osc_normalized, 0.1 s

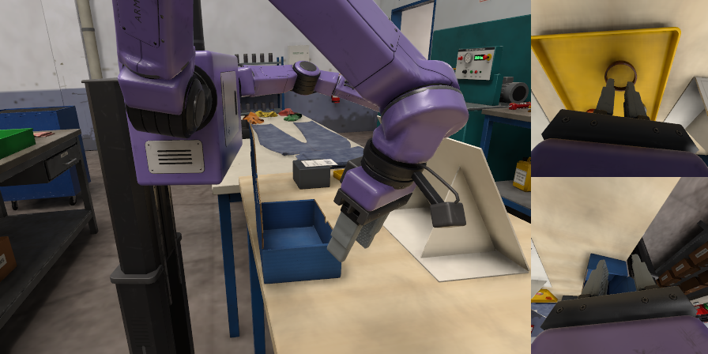R 343 -341 174, -25 28 -93, -74 -67 0, 44. L 618 404 52, -6 -1 -100, 11 -99 0, 21. Base. Camera 256 -769 413, -7 95 -31, 100 6 -4

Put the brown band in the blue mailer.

[0.000, 0.000, 0.000, 0.000, 0.000, 0.000, 0.07, 0.000, 0.000, 0.000, 0.000, 0.000, 0.000, 0.56, 0.000, 0.000, 0.000]
